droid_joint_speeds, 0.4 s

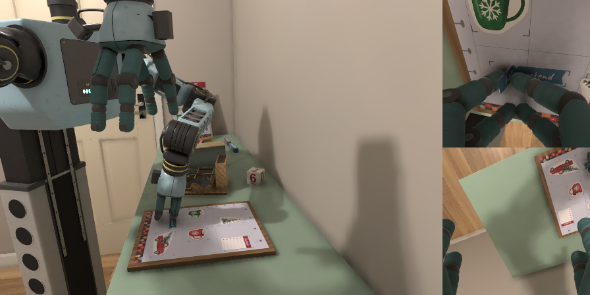R joints -19 125 31 116 123 -83 -51, 400 -283 322, 0 0 -100, 0 100 0, 112, tips 19 -66 131, 19 66 131, -19 66 131, -19 -66 131. L joints 60 5 -92 87 -102 93 16, 296 -46 30, -32 10 -94, 35 -91 -21, 3, tips 18 2 128, 19 -16 132, -19 -7 132, -19 7 132. Torso joints 728. Base. Camera 597 -616 367, -24 94 -26, 97 24 -3

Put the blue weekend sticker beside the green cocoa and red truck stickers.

[0.00, 0.00, 0.00, 0.00, 0.00, 0.00, 0.00, 0.00, 0.000, 0.000, 0.000, 0.000, 0.000, 0.000, 0.000, 0.000, 0.000, 0.000, 0.000, 0.000, 0.00, 0.00, 0.00, 0.00, 0.00, 0.00, 0.00, 0.88, 0.000, 0.000, 0.000, 0.000, -0.013, 0.002, 0.000, 0.000, 0.000, 0.000, 0.000, 0.000, 0.000, 0.000, 0.000, 0.000]
